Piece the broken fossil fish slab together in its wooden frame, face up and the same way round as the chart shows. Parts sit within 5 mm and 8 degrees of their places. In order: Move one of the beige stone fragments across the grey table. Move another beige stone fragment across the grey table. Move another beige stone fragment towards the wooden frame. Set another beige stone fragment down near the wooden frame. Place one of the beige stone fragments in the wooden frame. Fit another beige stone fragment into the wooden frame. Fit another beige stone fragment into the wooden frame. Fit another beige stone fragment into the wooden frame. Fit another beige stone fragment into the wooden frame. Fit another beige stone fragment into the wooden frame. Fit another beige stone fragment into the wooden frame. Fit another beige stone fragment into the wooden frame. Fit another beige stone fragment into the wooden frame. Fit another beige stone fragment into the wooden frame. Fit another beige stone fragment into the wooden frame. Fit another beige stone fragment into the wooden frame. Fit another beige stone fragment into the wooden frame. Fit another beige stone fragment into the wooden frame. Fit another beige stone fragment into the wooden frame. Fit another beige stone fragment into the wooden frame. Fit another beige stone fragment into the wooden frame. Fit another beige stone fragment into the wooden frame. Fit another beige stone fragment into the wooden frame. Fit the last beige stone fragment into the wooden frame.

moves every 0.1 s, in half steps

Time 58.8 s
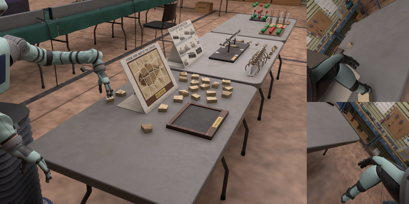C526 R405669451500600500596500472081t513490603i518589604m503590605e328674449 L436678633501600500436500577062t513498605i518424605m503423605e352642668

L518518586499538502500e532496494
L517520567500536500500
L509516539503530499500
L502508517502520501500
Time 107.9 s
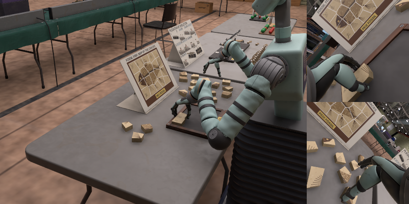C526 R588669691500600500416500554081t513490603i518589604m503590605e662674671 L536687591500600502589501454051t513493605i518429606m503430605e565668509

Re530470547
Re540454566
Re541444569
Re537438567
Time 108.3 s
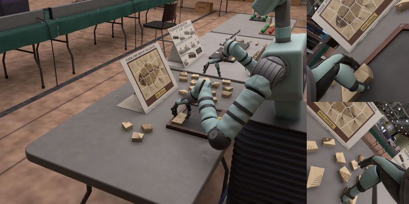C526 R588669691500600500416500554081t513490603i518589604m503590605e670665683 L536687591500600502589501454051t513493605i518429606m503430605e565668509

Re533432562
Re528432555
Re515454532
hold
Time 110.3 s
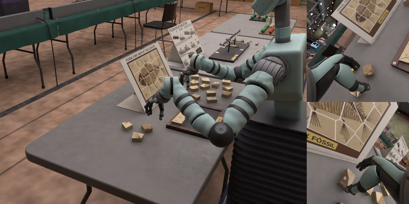C526 R546681669501600500458500591058t513506605i518576606m503577605e623662670 L502671558500600501573500431051t513493605i518429606m503430605e560648484

R500508500499506502500 L461494462499512502500e495490497
L477496475e495494502
L490496488499502502500
hold
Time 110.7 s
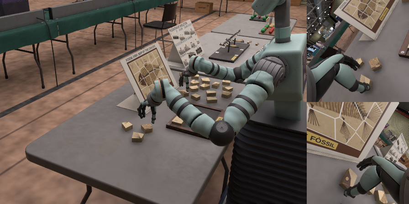C526 R545683669500600500462500593067t513500604i518579605m503579605e622662669 L494670550500600501567501426051t513493605i518429606m503430605e560646483

hold
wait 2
R504496502 L504496502
R505496503
L504496502
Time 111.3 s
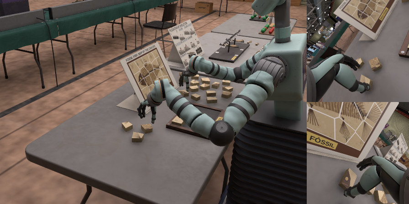C526 R545683669500600500462500593067t513500604i518579605m503579605e622662670 L494670551500600501567501426051t513493605i518429606m503430605e560646483

hold
R502498501
hold
R502504501
R502518501
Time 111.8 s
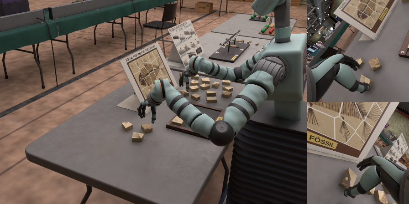C526 R545683669500600500462500593067t513500604i518579605m503579605e623662670 L494670551500600501567501426051t513493605i518429606m503430605e560646484

R502526501
R502526501e505494512
R502520501t500506500i500494500m500494500
R502510501t500512500i500489500m500489500
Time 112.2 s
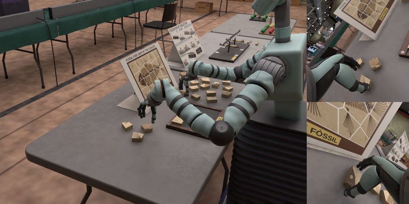C526 R545689670500600500462500593067t513500604i518579605m503579605e624662671 L494670551500600501567501426051t513493605i518429606m503430605e560646484

Rt500513500i500488500m500488500
R504498500t500502500i500499500m500499500
Rt500507500i500497500m500499500
Rt501514499i500493500m500497499
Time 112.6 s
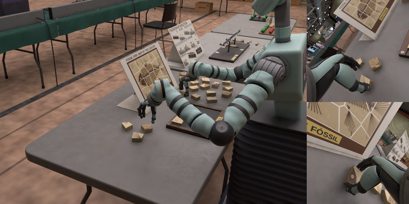C526 R545690669500600500462500593049t513509605i518570605m503571605e624662672 L494670551500600501567501426051t513493605i518429606m503430605e560646484

Rt501518498i500489499m500494499
hold
Rt501518497i499487498m500492499
R502492501
R502482501502500501500
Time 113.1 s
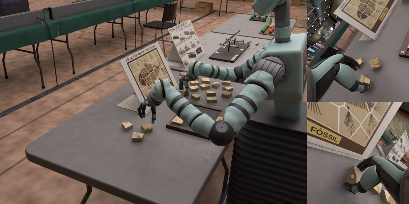C526 R545689670500600500462500593046t513510605i517569605m503569605e624662671 L494670551500600501567501426051t513493605i518429606m503430605e560646484

R501470494502494501500i500488499
R502460483500486500500
R501454464500472500500
R499454441500458500500e492488512
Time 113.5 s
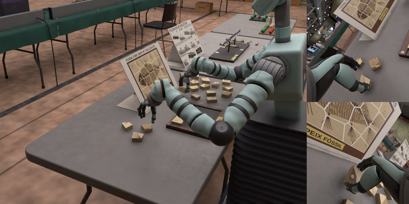C526 R545682665500600500452500588046t513510605i518569605m503569605e623662671 L494670551500600501567501426051t513493605i518429606m503430605e560646484

R500462426500448500500e491484513
R499472419500446500500e490484511
R499482416498446499500
R500492414498444499500
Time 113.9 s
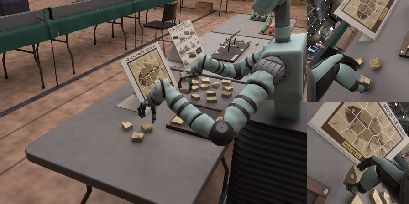C526 R544677645500600501418499558046t513510605i518569605m503569605e621659673 L494670551500600501567501426051t513493605i518429606m503430605e560646484

R498496413500444500500
R499496416500446500500
R499496416498444499500
R500498414498444499500
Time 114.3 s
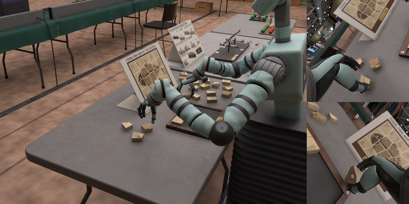C526 R544677629500600502403500524046t513510605i518569605m503569605e618656672 L494670551500600501567501426051t513493605i518429606m503430605e560646484

R498496413497444501500
R498496413497444501500
R499496416498446499500
R500496414498446499500
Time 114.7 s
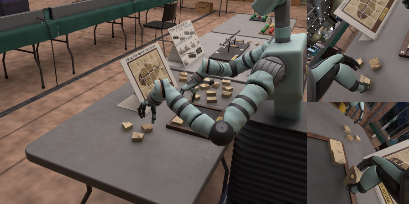C526 R543677607500600502403501477046t513510605i518569605m503569605e612653668 L494670551500600501567501426051t513493605i518429606m503430605e560646484

R498496413498444499500
R498496413497444501500
R497498415497446501500
R499500416498446499500
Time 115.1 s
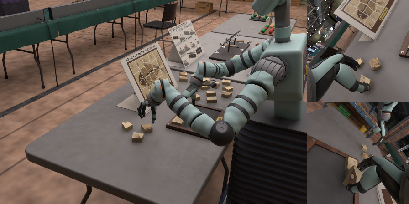C526 R542677591500600501417501444046t513510605i518569605m503569605e604650661 L494670551500600501567501426051t513493605i518429606m503430605e560646484

R499502419498444499500
R499506428499444502500
R499508445499454502500
R501506467497466501500
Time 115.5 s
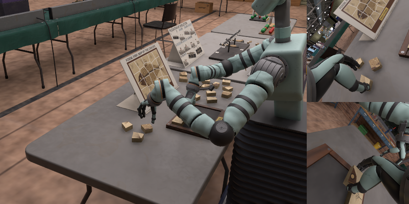C526 R541679575500600502446501416046t513510605i518569605m503569605e598646651 L494670551500600501567501426051t513493605i518429606m503430605e560646484

R501500485497480501500
R502498496
R503496499500498500500
hold
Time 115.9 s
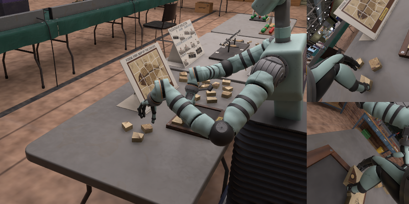C526 R541679573500600501454501411046t513510605i518569605m503569605e598646649 L494670551500600501567501426051t513493605i518429606m503430605e560646484

hold
R502500501499500502500
R504506500
R504510500
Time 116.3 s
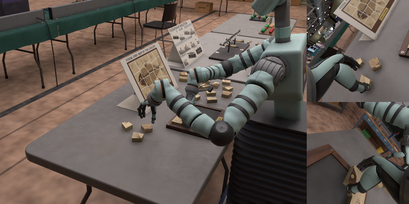C526 R541680573499600500454500411046t513510605i518569605m503569605e598646649 L494670551500600501567501426051t513493605i518429606m503430605e560646484

R502512501502498501500
R501512503t500518497
R501510503
R502504505
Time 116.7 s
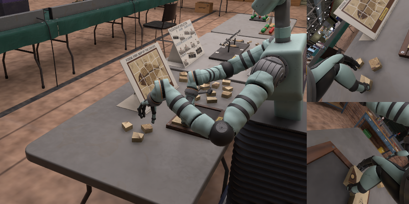C526 R541684573499600501455501411046t513510605i518569605m503569605e599648648 L494670551500600501567501426051t513493605i518429606m503430605e560646484

R502500505
R501504503
R502510501
R503510499
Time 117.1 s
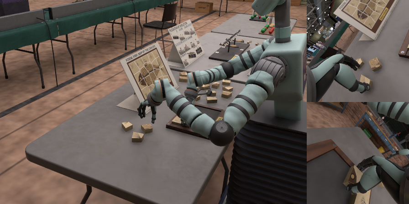C526 R541686574499600501455501411046t512510604i518569605m503569605e599648648 L494670551500600501567501426051t513493605i518429606m503430605e560646484

R501506498t500514498i500491499m500495499
Rt500505500i500497500m500498500
R503498499t500499500i500501500m500501500
Rt500499500
R502496501t500499500i500502500m500502500
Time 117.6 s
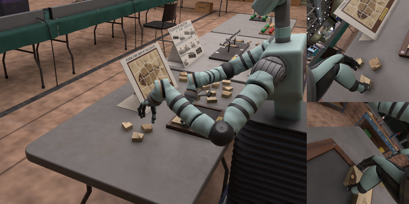C526 R541687573499600501455501411050t513508605i518571605m503571605e599649648 L494670551500600501567501426051t513493605i518429606m503430605e560646484

Rt500498500i500503500m500503500
Rt500494500i500506500m500506500
Ri500505500m500504500
Rt500496500i500503500
hold
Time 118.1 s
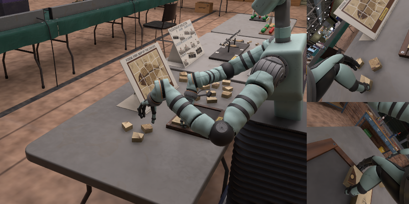C526 R541687573499600501455501411061t512502605i518576606m503576605e599649648 L494670551500600501567501426051t513493605i518429606m503430605e560646484

hold
hold
R504488502
R504478505499502502500
R503468520499506502500
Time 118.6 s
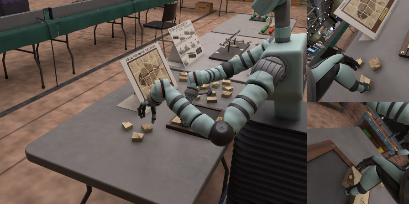C526 R541685574498600501454500411061t512502605i518576606m503576605e599648649 L494670551500600501567501426051t513493605i518429606m503430605e560646484

R505464543500512500500t500497500i500503500m500504500
R507462569498516499500
R508466590498520499500
R508478601499522497500
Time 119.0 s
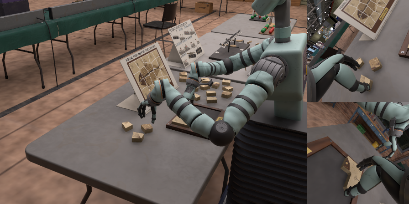C526 R542677590498600500442499419067t512499605i518579606m503579605e602647661 L494670551500600501567501426051t513493605i518429606m503430605e560646484

R509488604501522498500
R509496604501522498500
R506498605499522497500
R507498603499522497500
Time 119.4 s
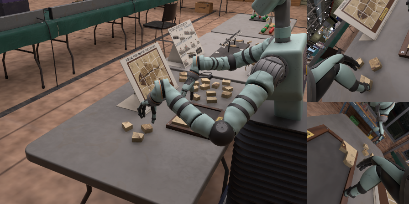C526 R543677614500600500429500429067t512499605i518579606m503579605e612646676 L494670551500600501567501426051t513493605i518429606m503430605e560646484

R509496604500522500500e548500550
R509498604500522500500e550500546
R509498604501522498500e548494543
R507498603503522499500
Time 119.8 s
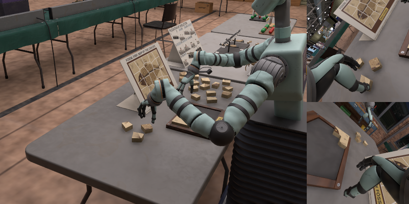C526 R544677637500600500418500443067t512499605i518579606m503579605e623646687 L494670551500600501567501426051t513493605i518429606m503430605e560646484

R507498603502522501500
R509498604500522500500
R509496604500524500500
R507498603500524500500
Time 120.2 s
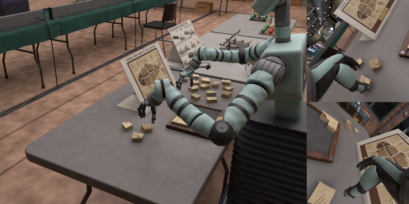C526 R546677660500600499409500458067t512499605i518579606m503579605e633643695 L494670551500600501567501426051t513493605i518429606m503430605e560646484

R507498603502522501500
R510498602503522499500
R508496601500522500500
R507498603500522500500
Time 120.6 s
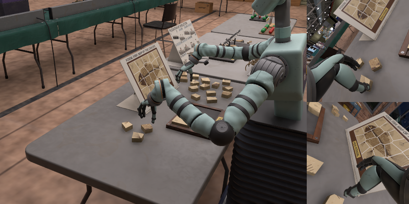C526 R547677683500600499404500474067t512499605i518579606m503579605e641639700 L494670551500600501567501426051t513493605i518429606m503430605e560646484

R507498603502522501500
R507496603502522501500
R508498601500522500500
R508506601502522501500
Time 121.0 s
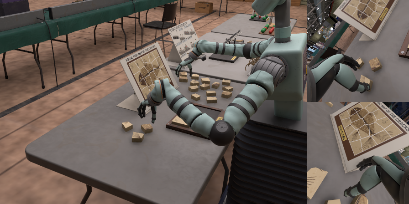C526 R548677706500600499400500490067t512499605i518579606m503579605e644636702 L494670551500600501567501426051t513493605i518429606m503430605e560646484

R509514599503524499500
R508518585503524499500
R504520565502520501500
R504516540502516501500
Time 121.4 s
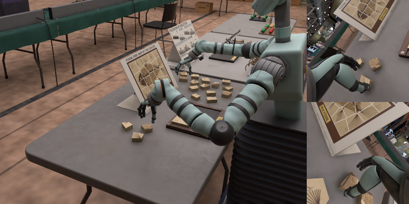C526 R549681722500600499400500505067t512499605i518579606m503579605e643636702 L494670551500600500567501426051t513493605i518429606m503430605e560646484

R503510515502512501500
hold
R501498498
hold
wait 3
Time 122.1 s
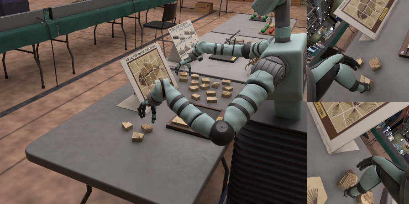C526 R549683724500600500401500510067t512499605i518579606m503579605e643637702 L494670551500600500567501426051t513493605i518429606m503430605e560646484

hold
R502496496
hold
hold
hold
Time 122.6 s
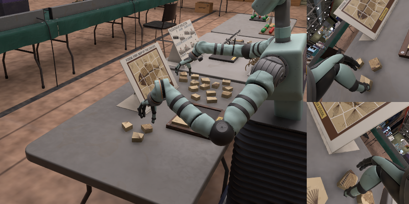C526 R549683724500600500401500510067t512499605i518579606m503579605e643637702 L494670551500600500567501426051t513493605i518429606m503430605e560646484

R502512501
R502526501
R502528501
R502524501t500502500i500498500m500498500
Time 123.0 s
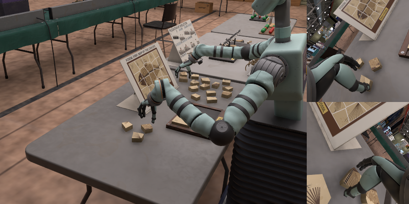C526 R549688724500600500401500510067t512499605i518579606m503579605e642639701 L494670551500600500567501426051t513493605i518429606m503430605e560646484

R503514499t500508500i500493500m500492500
R501504498t500511500i500489500m500488500
Rt500511500i500489500m500488500
R503498499t500502500i500499500m500499500
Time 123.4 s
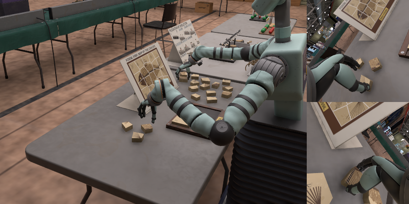C526 R549690724500600500401500510050t512507605i518570606m503570606e642640700 L494670551500600500567501426051t513493605i518429606m503430605e560646484

Rt501507500i500497500m500500499
Rt501514499i500493499m500498499
Rt501518498i499489499m500495499
Rt501516498
R501496498t501518497i499487498m500492499
R501486498
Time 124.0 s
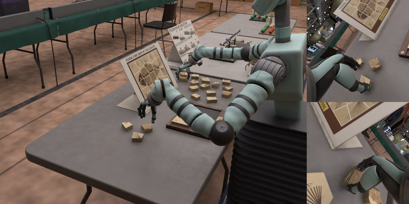C526 R549690724500600500401500510047t513510605i517569605m503569605e642640700 L494670551500600500567501426051t513493605i518429606m503430605e560646484

R502476496
R503464486500496500500
R502454470500490500500
R501452442500482500500
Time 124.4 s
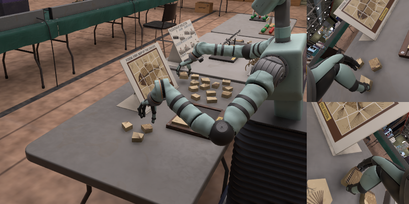C526 R549684721500600500400500507047t513509604i517569605m503568605e643638702 L494670551500600500567501426051t513493605i518429606m503430605e560646484

R499456416500476500500
R499466402498474499500
R499478398498474499500
R500488396498474499500
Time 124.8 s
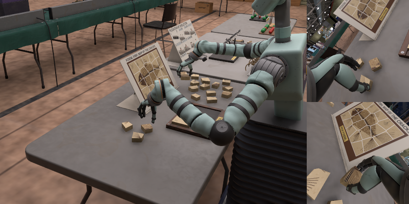C526 R549677698500600501401500486046t513510604i517569605m503567605e645637703 L494670551500600500567501426051t513493605i518429606m503430605e560646484

R501494394497472501500
R499496394499472502500e481522485
R498498395500474500500
R500498396498474499500
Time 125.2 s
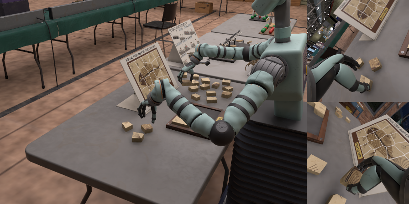C526 R548677675500600501406500466046t513510604i517569605m503567605e642640700 L494670551500600500567501426051t513493605i518429606m503430605e560646484

R500496396498472499500
R500494396500472500500
R500496396499474502500
R500496396497474501500
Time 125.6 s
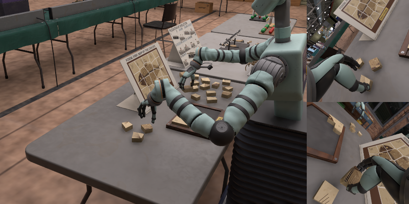C526 R548677652499600501415500447046t513510604i517569605m503567605e634643696 L494670551500600500567501426051t513493605i518429606m503430605e560646484

R500496396498474499500
R500496396500474500500
R500496396500474500500e451516456
R499496398498474499500
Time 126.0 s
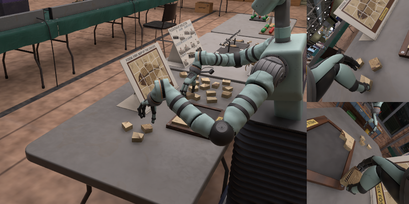C526 R547677629500600501427501432046t513510604i517569605m503567605e623646688 L494670551500600500567501426051t513493605i518429606m503430605e560646484

R501496399497474501500t500518497i501488499m501495499
R501496399499474502500
R499496398500474500500
R500498396500474500500
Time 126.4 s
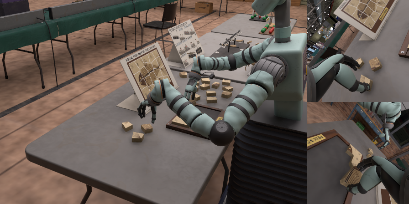C526 R547677606500600501442501418046t511510604i519569605m504568605e612646677 L494670551500600500567501426051t513493605i518429606m503430605e560646484

R502500400499474502500
R502504409499474502500
R501508424499474502500
R502506449497480501500
